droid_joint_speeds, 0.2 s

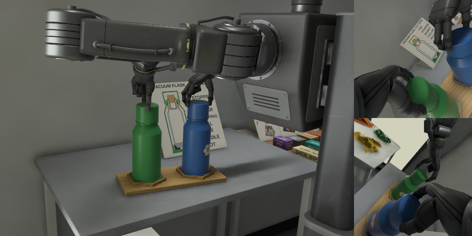R joints 89 45 -92 126 75 -53 18, 413 -30 257, 3 -2 -100, 39 92 -1, 62, tips 13 4 105, 20 79 106, 6 79 105, -8 36 47, -18 35 43. L joints 98 58 -103 128 62 -56 49, 465 134 258, 0 1 -100, -86 51 0, 62, tips 12 -3 104, 20 -78 105, 5 -78 105, -9 -36 47, -18 -35 42. Torso joints 753. Base. Camera -402 738 501, 74 -62 -26, -63 -77 3

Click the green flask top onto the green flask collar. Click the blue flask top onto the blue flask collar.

[-0.05, 0.00, -0.03, -0.02, -0.05, 0.03, -0.02, 0.43, 0.005, 0.096, -0.040, 0.001, -0.055, -0.009, -0.002, -0.050, -0.015, 0.000, 0.000, 0.000, 0.000, 0.000, 0.000, -0.07, -0.01, -0.03, -0.01, -0.09, 0.04, 0.03, 0.43, 0.018, -0.096, -0.038, -0.005, 0.050, -0.009, 0.000, 0.048, -0.010, 0.000, 0.001, 0.006, 0.000, 0.000, 0.000, 0.000, 0.000, 0.000, 0.00]
